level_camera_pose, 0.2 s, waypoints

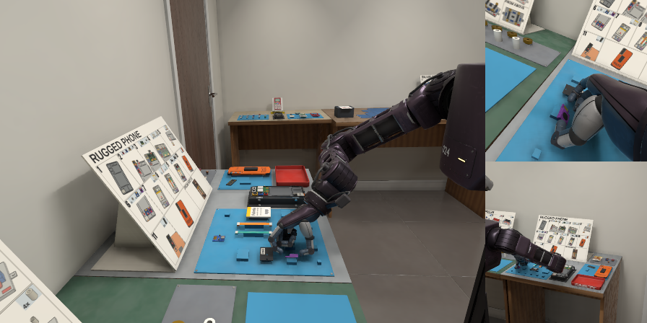R 89 401 522, -11 91 -40, -99 -7 11, 21, tips 13 16 90, 14 63 91, 5 37 62, -8 34 55, -18 33 50. Base. Camera 411, -1 32 95, 100 4 0
R522600381489591460401493511021t500500500i500500500m500500500r500500500l500500500 B500500500

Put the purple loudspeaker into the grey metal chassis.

R522602381489591460401493511022i500501500 B501500500
